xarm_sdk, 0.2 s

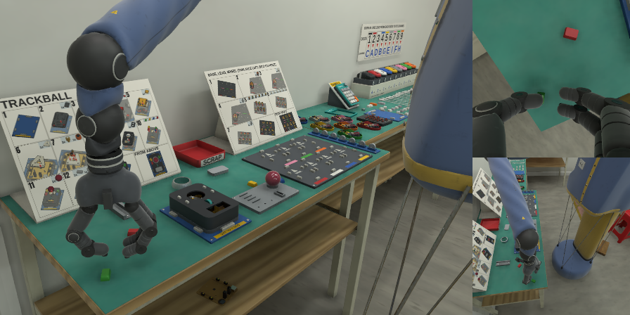R 630 284 31, -1 0 -100, -76 -65 1, 24, tips 0 -25 158, 15 22 160, -15 22 160. Camera 165 733 483, 40 -83 -38, -90 -44 3
arm.set_servo_cartesian([630.5, 283.6, 31.4, 179.6, 0.0, -49.3])
arm.set_gripper_position(135)
arm.move_thumb(0.0, -24.9, 158.3)
arm.move_index(15.2, 22.0, 160.1)
arm.move_middle(-15.2, 21.5, 160.1)

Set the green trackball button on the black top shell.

arm.set_servo_cartesian([633.9, 307.6, 16.4, 180.0, 0.0, -52.3])
arm.set_gripper_position(123)
arm.move_thumb(0.0, -23.4, 157.7)
arm.move_index(15.2, 20.6, 159.6)
arm.move_middle(-15.2, 20.6, 159.7)
